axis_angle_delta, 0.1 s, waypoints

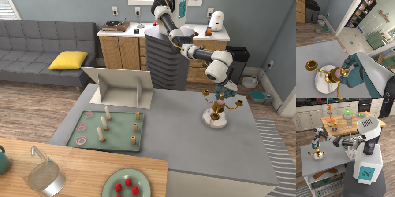R 598 -387 186, 0 0 -100, 50 87 0, 31, tips 15 24 125, 24 70 125, 7 70 125, -10 40 66, -21 39 59. Base. Camera 753 -1138 798, -50 54 -68, 75 66 -3

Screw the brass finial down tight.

position: 0.1 -0.1 0.0; rotation: 0.01 0.02 -1.00 4.0; gripper: 1.8; thumb: 0.0 0.6 0.0; index: 0.0 -1.0 0.1; middle: 0.0 -0.5 0.0; little: 0.0 0.1 -0.1
base: 0.0 -0.1 0.0
